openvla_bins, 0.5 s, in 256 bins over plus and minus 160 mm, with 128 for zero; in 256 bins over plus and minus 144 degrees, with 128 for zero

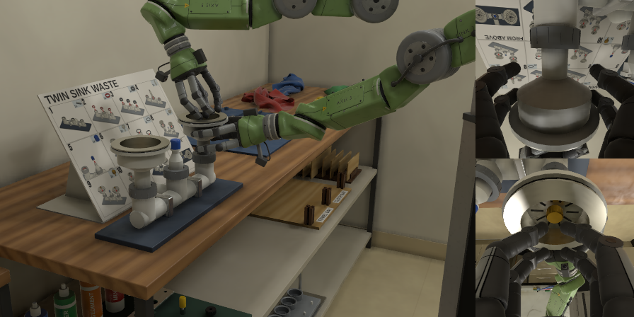R -70 -111 1284, 42 90 7, 44 -27 86, 13, tips 18 -14 147, 18 14 147, -18 14 146, -18 -15 146. L -74 -54 1306, -94 11 33, -29 29 -91, 82, tips 18 49 147, 18 -49 147, -18 -52 146, -18 52 146. Base. Camera 492, 0 -95 -31

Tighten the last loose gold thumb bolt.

129 128 135 128 98 119 25 128 128 128 128 128 128 128 128 128 128 128 128 128 128 128 128 128 128 167 128 128 128 128 128 128 128 128 128 128 128 128 128 128 128
